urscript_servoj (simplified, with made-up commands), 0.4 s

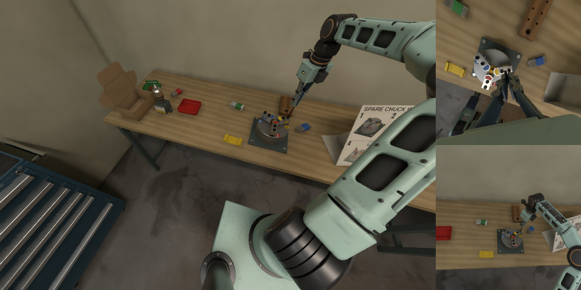R joints 36 48 60 77 -42 77 -15, 608 -23 1064, 2 0 -100, 62 -78 1, 5. Torso joints 393. Base. Camera -13 156 1517, 52 17 -84, 31 -95 0
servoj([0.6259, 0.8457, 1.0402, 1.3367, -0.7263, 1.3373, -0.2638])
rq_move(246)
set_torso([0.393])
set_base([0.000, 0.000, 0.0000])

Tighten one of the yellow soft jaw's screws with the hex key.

servoj([0.6218, 0.8516, 1.0349, 1.3378, -0.7298, 1.3300, -0.2618])
rq_move(255)
